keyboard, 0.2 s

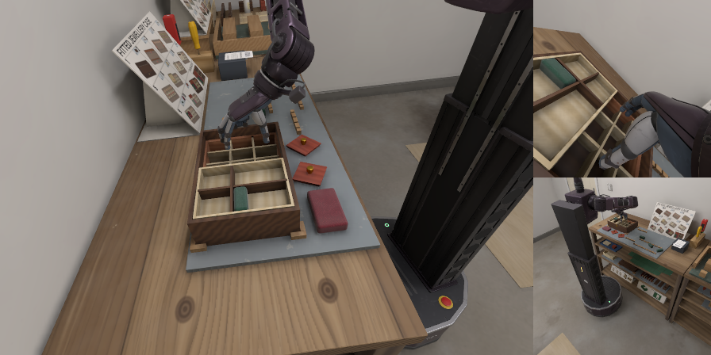R -69 344 494, -6 100 0, -98 -6 -18, 73, tips 12 -4 105, 20 82 106, 5 82 105, -9 34 55, -18 33 50. Base. Camera 1319, -5 68 73, 100 7 0

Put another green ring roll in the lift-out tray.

> d6 f2 w53 e4
